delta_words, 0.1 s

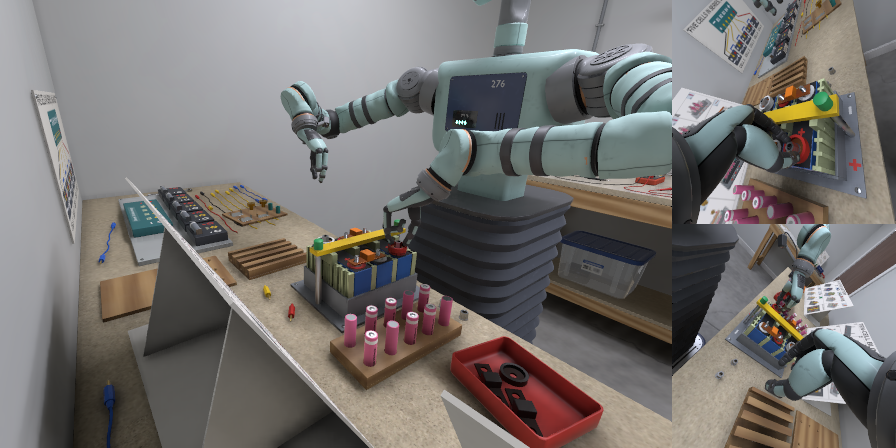R -41 172 817, 0 100 0, 43 0 -90, 15, tips 13 20 104, 13 58 105, 5 36 62. L 131 254 614, 2 100 0, 97 -2 -23, 6, tips 13 -27 104, 13 -55 105, 5 -36 58. Base. Camera 378, 1 34 94, 100 -2 0

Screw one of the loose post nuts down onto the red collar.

R right 0 close 1t500500500i500500500m500500501 L left 1 up 1 ccw 19 tipleft 1t500502500i500504500m500500504 B500500500
